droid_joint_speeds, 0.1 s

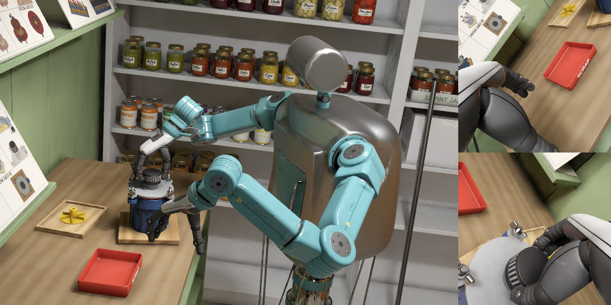R joints 59 40 -43 123 42 -101 53, 485 -188 1046, 0 0 -100, 100 3 0, 49, tips 15 14 125, 21 78 126, 4 78 126. L joints 60 48 -26 95 77 -90 -15, 529 291 1090, 0 0 -100, -71 71 0, 96, tips 15 12 123, 21 -106 124, 4 -106 125. Torso joints 336. Base. Camera 861 1459 1760, -33 -88 -35, -94 31 9

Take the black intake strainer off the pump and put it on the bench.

[0.02, -0.01, 0.01, 0.00, 0.02, -0.02, 0.00, 0.67, 0.000, 0.000, 0.000, 0.000, 0.000, 0.000, 0.000, 0.000, 0.000, 0.00, 0.00, 0.00, 0.00, 0.00, 0.00, 0.00, 0.00, 0.000, 0.000, 0.000, 0.000, 0.000, 0.000, 0.000, 0.000, 0.000, 0.000, 0.000, 0.000, 0.00]
